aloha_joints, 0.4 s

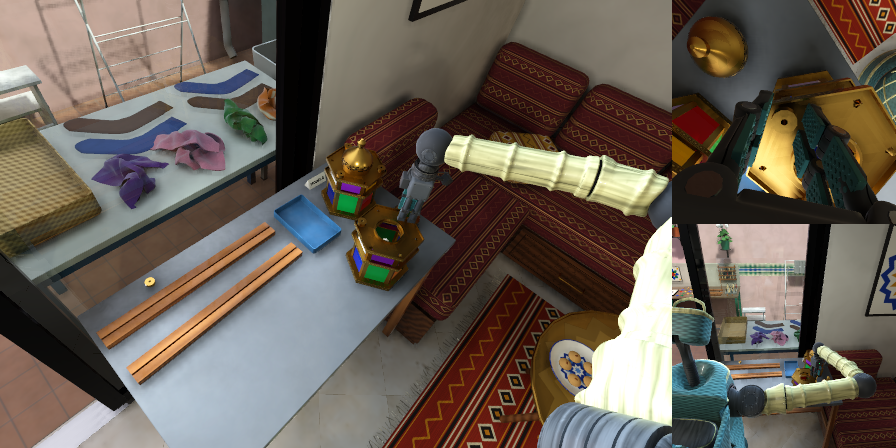R joints 122 82 45 106 -90 -76 161, 610 -593 194, -1 0 -100, -66 76 0, 33. Torso joints 764. Base. Camera 278 83 948, 42 -48 -77, -63 -76 13
[2.136, 1.434, 0.777, 1.851, -1.566, -1.334, 2.814, 0.30, 0.764, 0.000, 0.000, 0.000]

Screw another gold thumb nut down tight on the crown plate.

[2.047, 1.444, 0.870, 1.851, -1.582, -1.340, 2.179, 0.30, 0.768, 0.000, 0.000, -0.001]
